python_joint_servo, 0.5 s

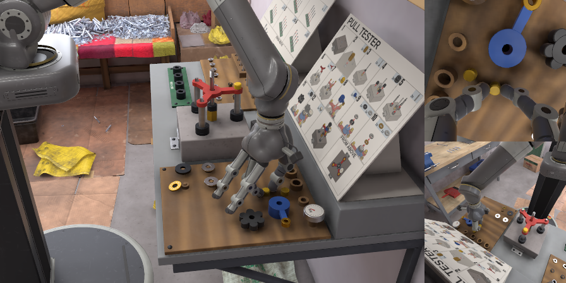R joints 7 59 -39 91 34 55 84, 565 -328 24, 1 0 -100, -97 -26 -1, 15, tips 0 -21 176, 30 118 163, 0 18 178, -30 117 164. Torso joints 778. Camera 220 -1124 716, 22 81 -55, 97 -26 0
arm.servo_j([0.115, 1.038, -0.684, 1.583, 0.586, 0.967, 1.471])
arm.gripper.move(0.015)
arm.move_thumb(0.000, -0.021, 0.176)
arm.move_index(0.030, 0.118, 0.163)
arm.move_middle(0.000, 0.018, 0.178)
arm.move_ring(-0.030, 0.117, 0.164)
torso.move(0.778)

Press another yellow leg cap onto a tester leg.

arm.servo_j([0.092, 0.954, -0.672, 1.655, 0.533, 0.949, 1.362])
arm.gripper.move(0.000)
arm.move_thumb(0.000, -0.014, 0.173)
arm.move_index(0.030, 0.108, 0.170)
arm.move_middle(0.000, 0.007, 0.174)
arm.move_ring(-0.030, 0.102, 0.174)
